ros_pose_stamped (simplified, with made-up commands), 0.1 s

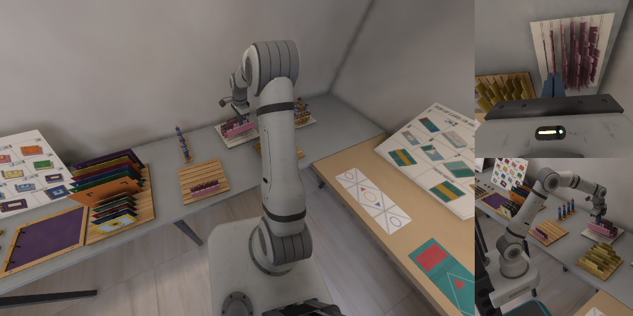R 650 -10 922, 1 -4 -100, 96 28 0, 1. Camera -3 135 1482, 60 -12 -79, -19 -98 0
pose: {position: {x: 0.6503, y: -0.0102, z: 0.9220}, orientation: {x: 0.600, y: 0.800, z: -0.014, w: 0.017}}
gripper: {position: 0.0013}

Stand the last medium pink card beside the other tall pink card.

pose: {position: {x: 0.6538, y: -0.0133, z: 0.9076}, orientation: {x: 0.599, y: 0.800, z: -0.014, w: 0.020}}
gripper: {position: 0.0003}
